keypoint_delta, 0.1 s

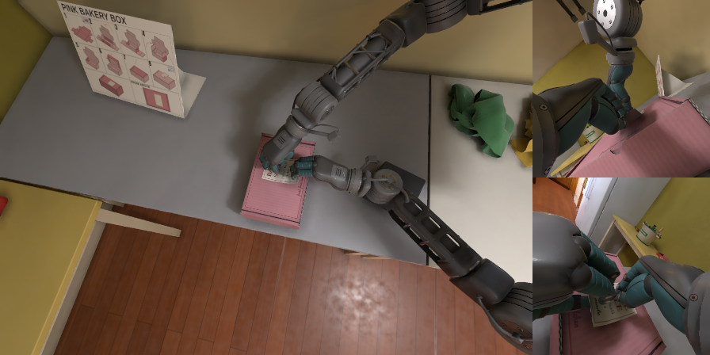R -28 669 252, -15 98 -11, -79 -18 -58, 0, tips 14 46 123, 22 52 126, 4 49 125, -12 51 121. L 34 655 240, -77 62 17, 59 79 -19, 5, tips 15 -39 123, 20 -59 124, 4 -59 124, -12 -56 121. Base. Camera 1545, -8 95 31, 100 9 0

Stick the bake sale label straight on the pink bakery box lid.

R501505500501500500501501500t502512495i498489496m500496498r500500500 L501499499509514497489486504t500514501i501495501m499495500r500492501 B500500500
